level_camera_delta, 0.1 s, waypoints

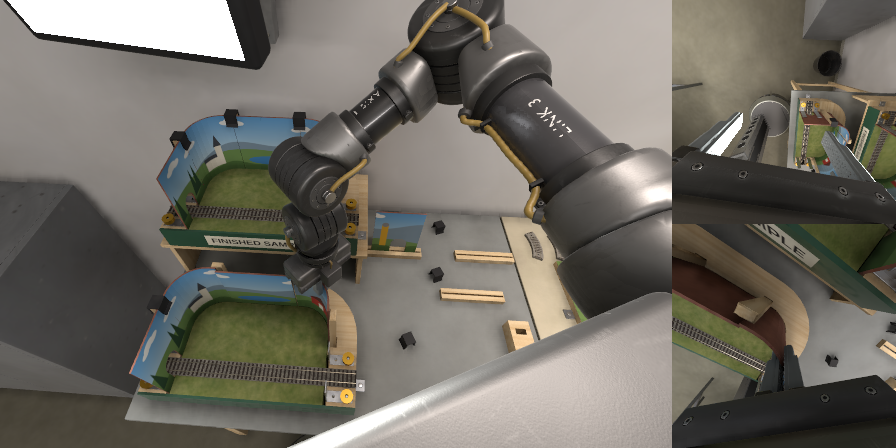R -30 570 292, 0 100 -1, 76 0 65, 4. L -472 271 51, 0 100 0, 26 0 97, 110. Base. Head -20 52. Camera 769, 0 79 62, 100 0 0

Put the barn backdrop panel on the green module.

R500502500501499500497 L500500500499500500500 B500500500 E503500
